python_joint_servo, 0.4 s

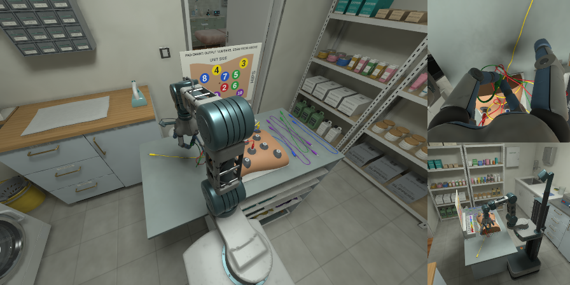R joints -5 0 -4 114 -1 70 64, 523 44 1048, 0 0 -100, 53 -85 0, 5, tips 0 -11 157, 99 0 155, 0 13 158, -97 0 156. Torso joints 596. Base. Camera 15 132 1570, 65 -27 -71, -38 -93 0
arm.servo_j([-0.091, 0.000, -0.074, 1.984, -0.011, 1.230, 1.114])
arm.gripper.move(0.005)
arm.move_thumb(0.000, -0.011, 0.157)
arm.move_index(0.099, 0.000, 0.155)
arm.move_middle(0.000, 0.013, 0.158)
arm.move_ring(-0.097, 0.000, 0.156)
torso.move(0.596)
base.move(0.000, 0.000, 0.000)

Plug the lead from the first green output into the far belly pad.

arm.servo_j([0.068, 0.152, -0.099, 1.867, -0.009, 1.372, 1.223])
arm.gripper.move(0.000)
arm.move_thumb(0.000, 0.007, 0.145)
arm.move_middle(0.000, -0.017, 0.138)
base.move(0.000, 0.000, -0.001)
